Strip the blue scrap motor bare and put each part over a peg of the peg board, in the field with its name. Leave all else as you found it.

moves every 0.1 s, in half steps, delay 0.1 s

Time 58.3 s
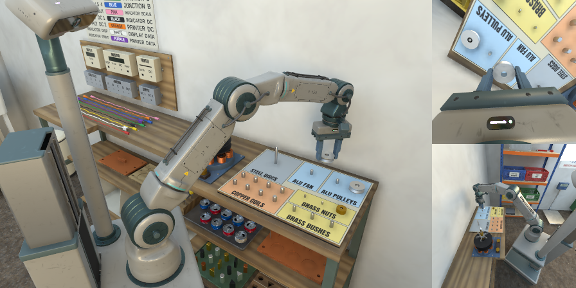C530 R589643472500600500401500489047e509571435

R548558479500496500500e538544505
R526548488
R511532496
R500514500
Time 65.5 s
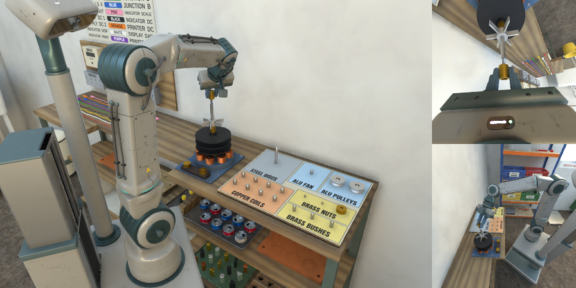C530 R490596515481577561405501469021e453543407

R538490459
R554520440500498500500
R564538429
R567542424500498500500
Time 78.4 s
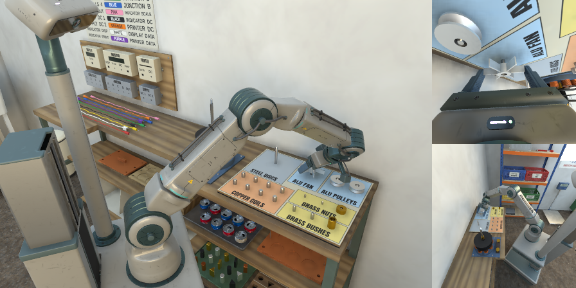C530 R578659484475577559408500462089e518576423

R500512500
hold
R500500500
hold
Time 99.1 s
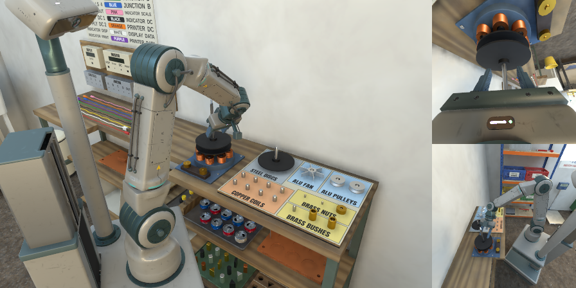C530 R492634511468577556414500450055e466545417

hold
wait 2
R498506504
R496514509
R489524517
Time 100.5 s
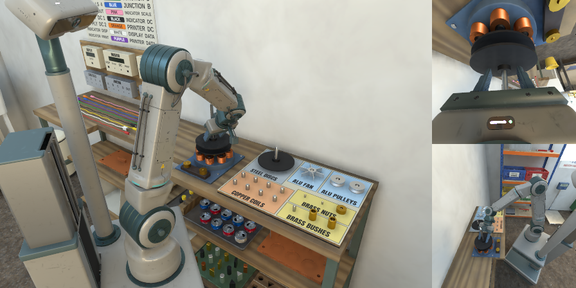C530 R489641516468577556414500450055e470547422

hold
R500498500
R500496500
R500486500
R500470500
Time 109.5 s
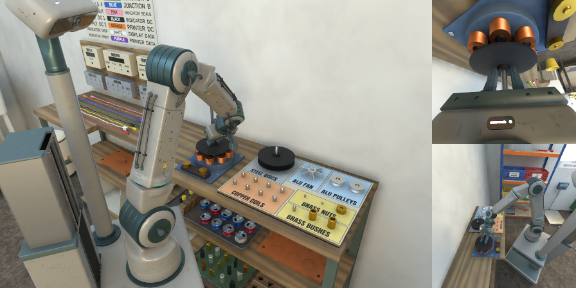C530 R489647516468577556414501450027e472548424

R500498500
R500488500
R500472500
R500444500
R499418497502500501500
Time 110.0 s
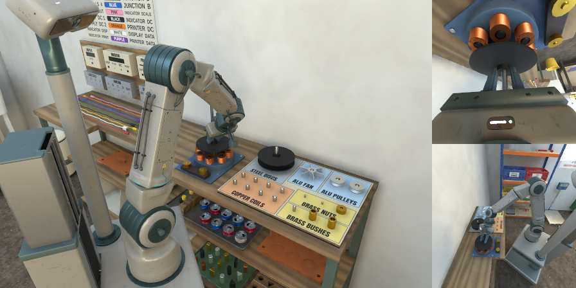C530 R489643516468577555414501450027e471548423

R501404498
R501402498
R500402500
R500400500
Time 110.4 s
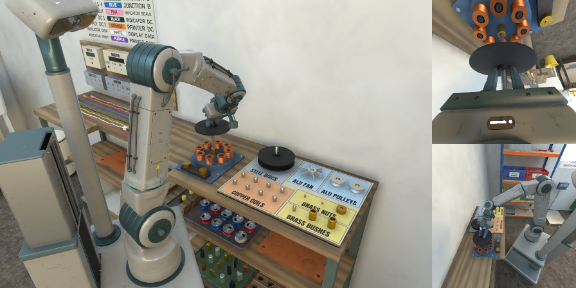C530 R489624516468577556414500450027e464545416

R500400500
R503402499
R501402498
R503404499
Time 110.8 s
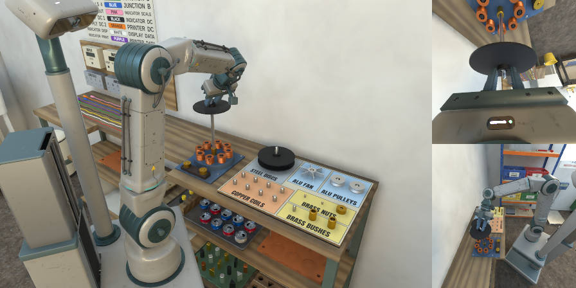C530 R489603516468577556414500450027e460543412

R513420497
R529444494502502501500
R557478488502504501500
R580506483500506500500
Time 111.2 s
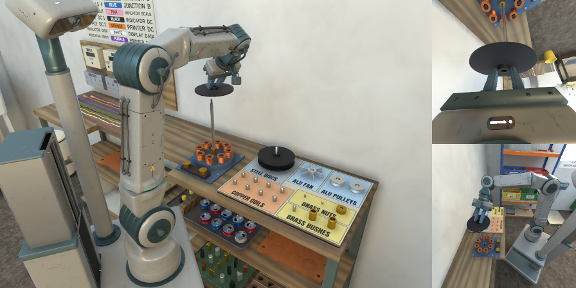C530 R493589515469576556413501451027e459543411

R595526480500506500500
R599536480500506500500
R595544480502506501500
R589552482500506500500e543514526
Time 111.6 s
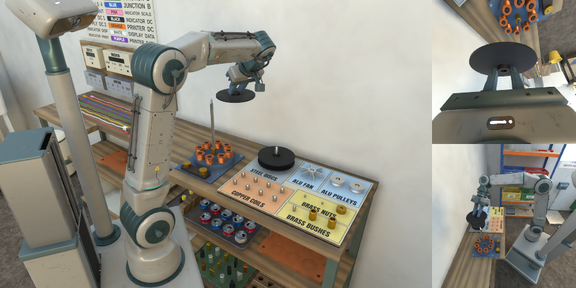C530 R513595511471577557411500454027e467545415

R583562481500506500500
R578566483500506500500
R576572482
R573574483500504500500
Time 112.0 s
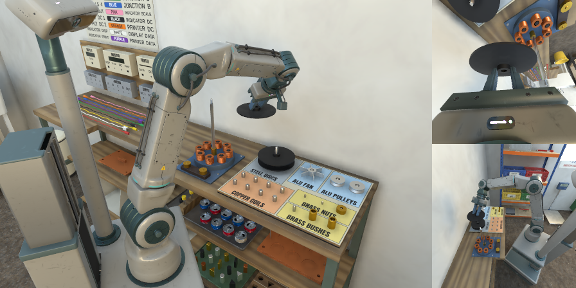C530 R531609507473577558409500458027e477548420

R570578485500504500500
R563576484500504500500
R551574487500504500500
R533568492
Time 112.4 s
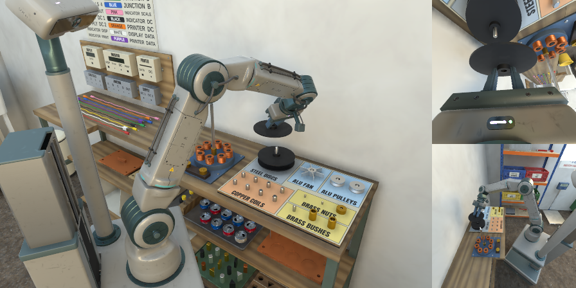C530 R546626504475577559408500460027e489554424

R515550496
R504530497
R501512498
hold
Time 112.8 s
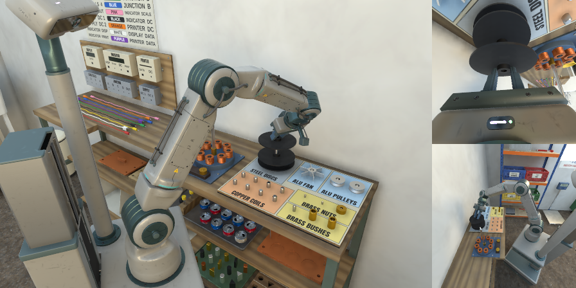C530 R549637504475577559408500461027e495558426

hold
hold
R499506497
R499520497
R499530497502502501500
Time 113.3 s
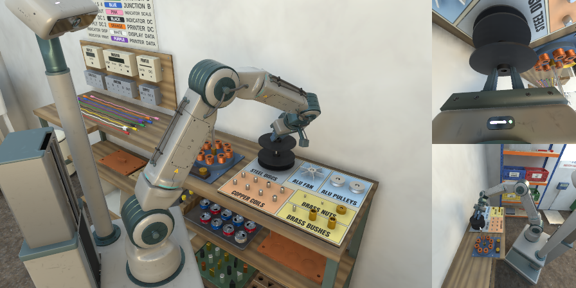C530 R549638503475577559408500461027e495558426

R501534498
R501530498
R500526500500500500516
R498514499
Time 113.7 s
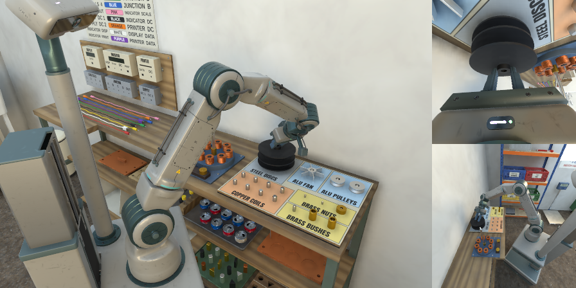C530 R549646503475576560408500462027e498560427

hold
hold
hold
hold
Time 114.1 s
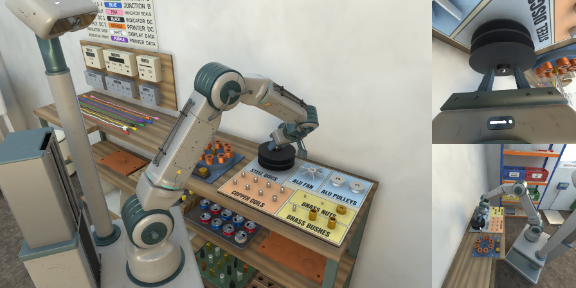C530 R549647503475576560408500462043e498560427

hold
hold
R499500502
hold
R502500501
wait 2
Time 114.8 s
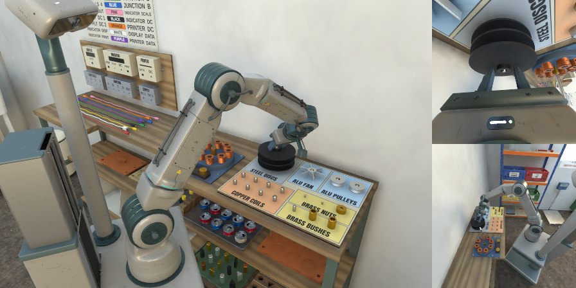C530 R549647504475576560408500462043e499560427

R498488499
R497472501
R487458500
R470456501500500500504
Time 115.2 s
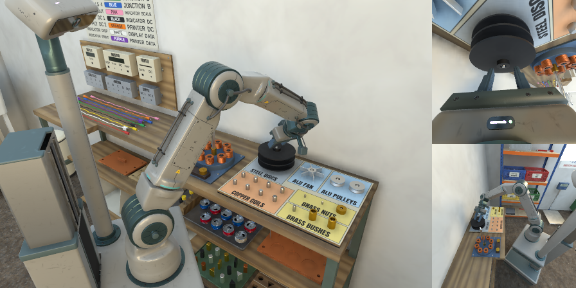C530 R549643504475576560408500462043e498559427

R439474501500502500500e447470490
R412496501500504500500
R394508503500504500500
R392510502500504500500
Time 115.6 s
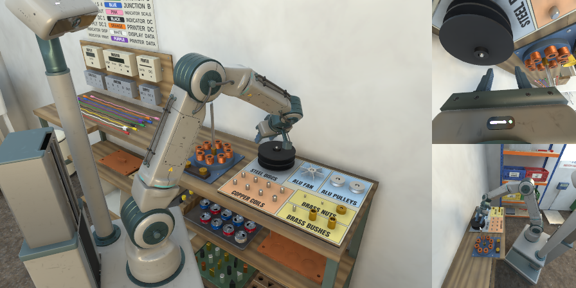C530 R534639504477576560407500464047e487553424

R389512503500506500500
R389512503
R389514503500504500500
R394516506499504502500
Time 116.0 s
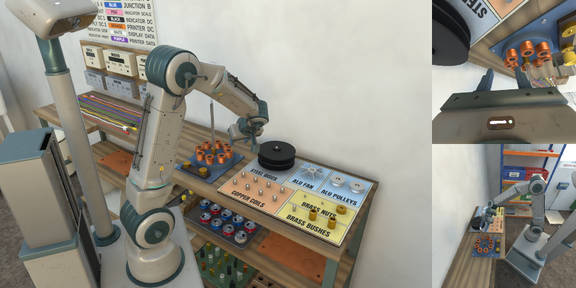C530 R510642505479576561406501467047e474547419

R408526515497504501500
R430534524
R458534526500502500500
R481526520
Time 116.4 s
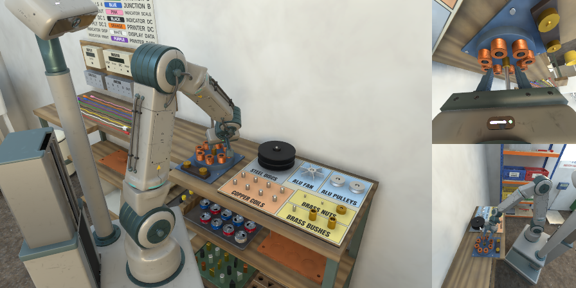C530 R492649509481577561405500470047e467546418

R493514510
hold
hold
hold
hold
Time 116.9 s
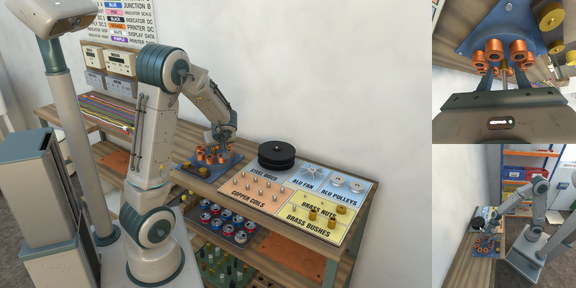C530 R491650511481577561405500470047e468546420

hold
R500506504
R496514512
R493524519
R491530522
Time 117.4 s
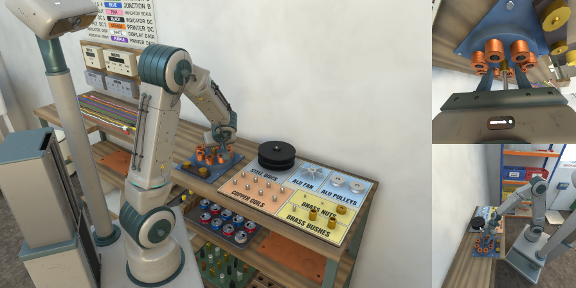C530 R491652512481577561405500470047e469547421

R494526521
R496518513
R497508505
R499502502
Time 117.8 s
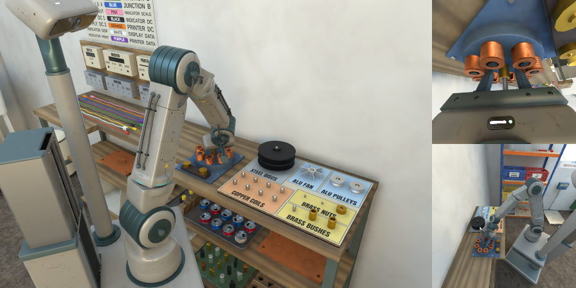C530 R490657516481577561405500470047e473549426

R499500502500498500461
hold
hold
hold
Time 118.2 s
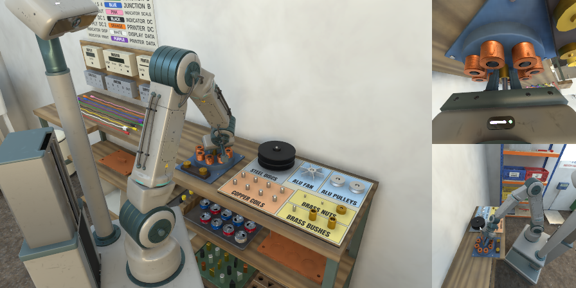C530 R490657516481577561405500469021e474549426

R500494500
R500482500
R500460500
R501434498
R501414498
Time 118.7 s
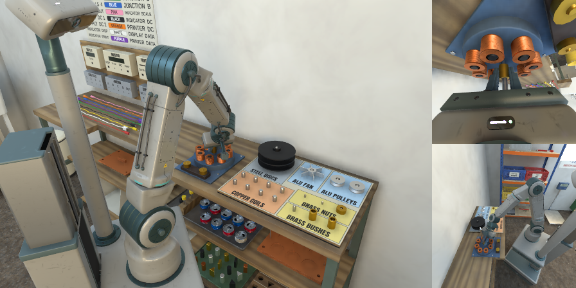C530 R489653516480577561405500469021e471548424

R500406500
R499404502
R500402500
R500402500
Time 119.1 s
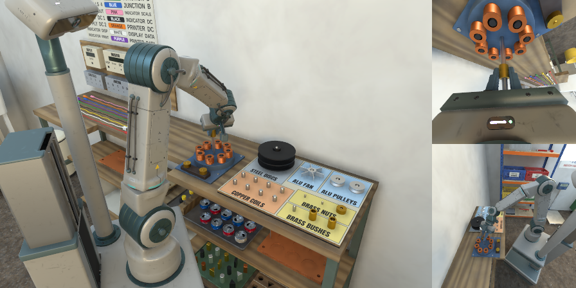C530 R489634516481577561405500469021e462544416

R500402500
R502402501
R502402501
R500406500
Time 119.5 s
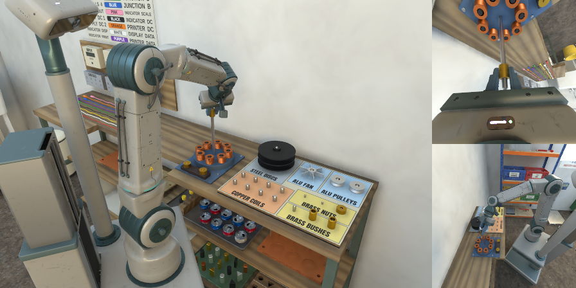C530 R489613516481577561405500469021e456543409

R501410498
R509428491
R520460478
R533496460
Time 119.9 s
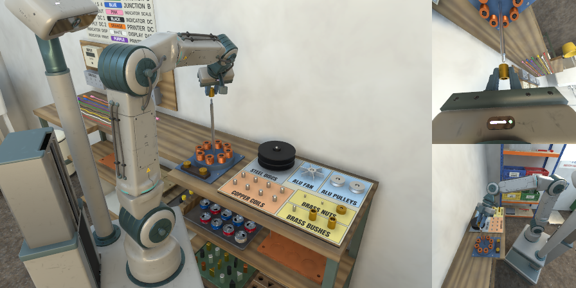C530 R490594515481577561405501469021e453543406

R544526442502502501500
R554544431
R558552428
R559552426
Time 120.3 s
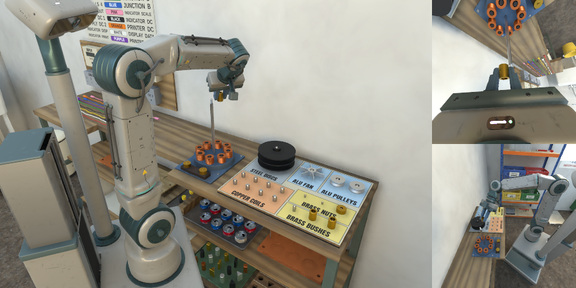C530 R499598504481576562404500470021e452542403

R560552425498502499500
R560552423
R560552425
R560552425
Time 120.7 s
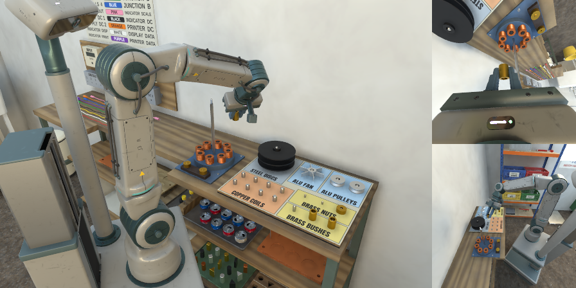C530 R513610486482576562404501471021e454543403

R560550425500502500500
R560550425
R559552426
R559552426
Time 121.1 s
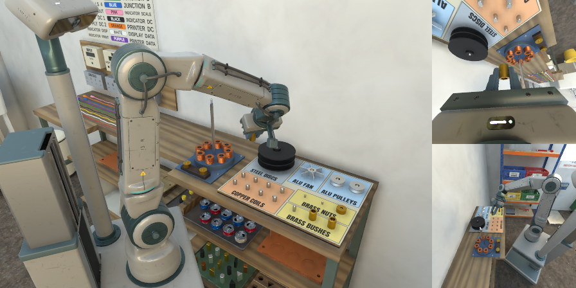C530 R524620472482576562404500472021e460543404

R560552425498502499500
R560550425
R560550425
R559552426500502500500e569520514
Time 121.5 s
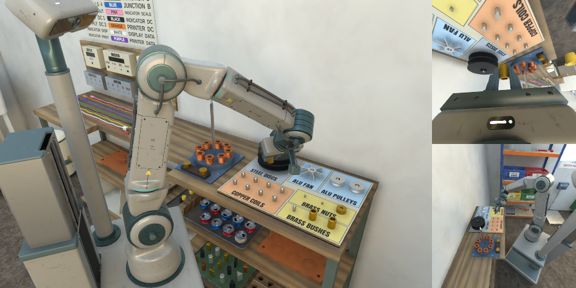C530 R537631456483577562404501473021e471545407

R559554426
R552558436
R540562451
R524556469
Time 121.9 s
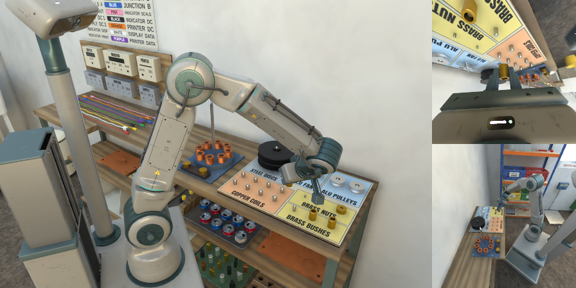C530 R549643440483576562404500473021e486550409

R512542486
R503524495
R500510500
hold
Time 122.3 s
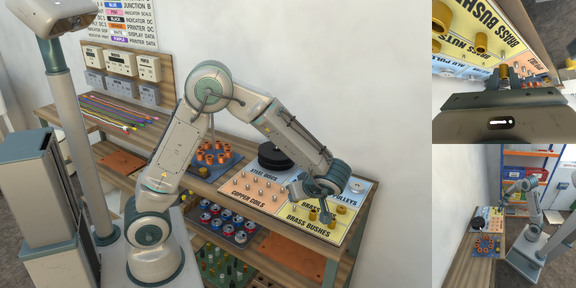C530 R553652436483577562404501473021e494554409

hold
R500510500
R500520500
R500530500
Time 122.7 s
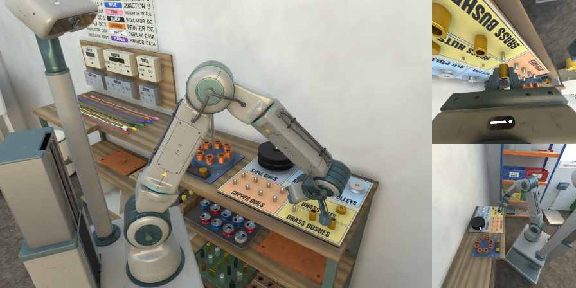C530 R553655436483577562404500473021e495554409

R500534500
R498534499
R500526500500500500513
R500514500
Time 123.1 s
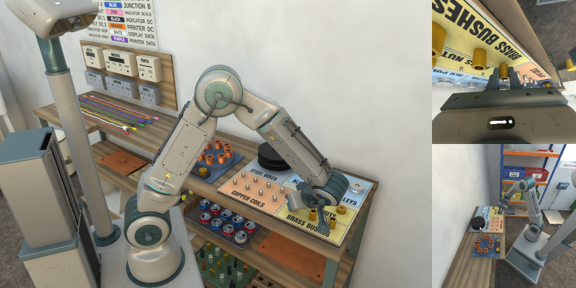C530 R553661436483576562404500473023e498556409

hold
hold
hold
hold
R500488500
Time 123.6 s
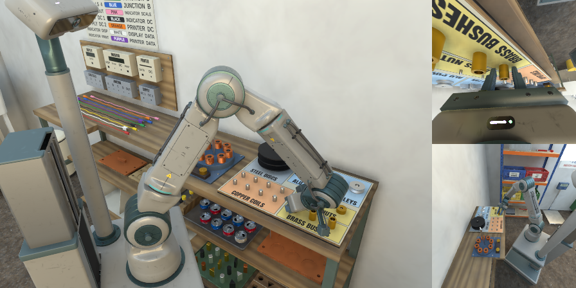C530 R553662436483576562404500473034e500557409

R500472500
R499448502
R493436510499502502511
R477448533497504501500
